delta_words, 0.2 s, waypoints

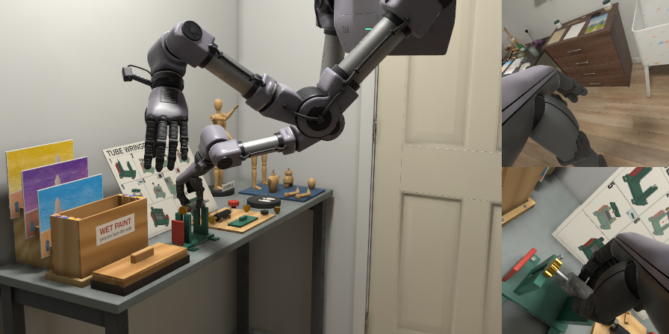R -169 487 1864, 15 98 13, -88 7 48, 18, tips 15 31 124, 22 64 125, 5 64 125, -11 40 62, -27 38 56. L -186 228 1225, -12 99 -2, -16 0 99, 96, tips 15 12 123, 26 -105 124, 5 -106 125, -16 -106 122, -40 -102 103. Base. Camera 601, 0 20 98, 100 0 0

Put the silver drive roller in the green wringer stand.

R left 1 up 7 near 1 close 15t502520493i499491497m500489496r500500498l500500498 B500500500
